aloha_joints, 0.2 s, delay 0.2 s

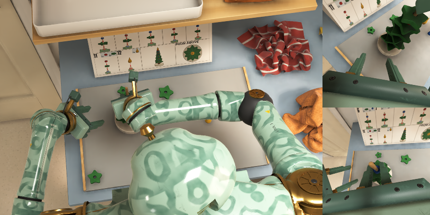R joints 64 4 -88 95 51 -101 111, 476 84 190, 63 13 -76, 21 -98 0, 19. L joints 11 29 -14 102 77 -81 -17, 463 200 106, 37 -53 -77, -82 -57 0, 55. Torso joints 392. Base. Camera -66 71 1333, 39 -6 -92, -15 -99 0
[0.189, 0.498, -0.240, 1.785, 1.346, -1.408, -0.290, 0.50, 1.113, 0.062, -1.534, 1.654, 0.896, -1.771, 1.932, 0.17, 0.392, 0.000, 0.000, 0.000]

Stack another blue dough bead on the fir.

[0.188, 0.497, -0.240, 1.783, 1.346, -1.406, -0.293, 0.50, 1.101, 0.062, -1.550, 1.634, 0.867, -1.738, 1.925, 0.24, 0.393, 0.000, 0.000, 0.000]
